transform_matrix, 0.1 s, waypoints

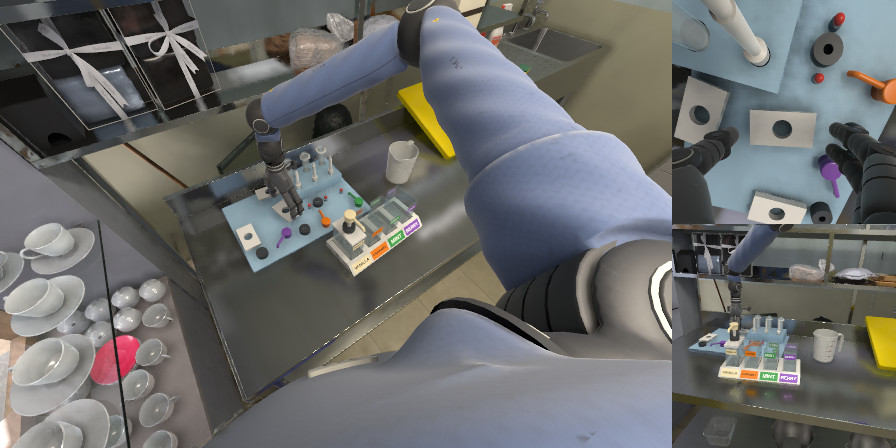R 795 -112 68, 0 0 -100, -93 -38 0, 116, tips 0 -70 176, 15 69 179, -15 68 178. Head -24 53. Camera 126 -34 809, 54 -24 -80, -40 -92 0
matrix: 0.376 -0.927 0.004 0.795 -0.927 -0.376 0.003 -0.112 -0.001 -0.005 -1.000 0.068; gripper: 0.116; thumb: 0.000 -0.070 0.176; index: 0.015 0.069 0.179; middle: -0.015 0.068 0.178
head: -0.411 0.929

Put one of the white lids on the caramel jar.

matrix: 0.376 -0.927 0.005 0.796 -0.927 -0.376 0.003 -0.110 -0.001 -0.005 -1.000 0.040; gripper: 0.117; index: 0.015 0.068 0.179
head: -0.406 0.918
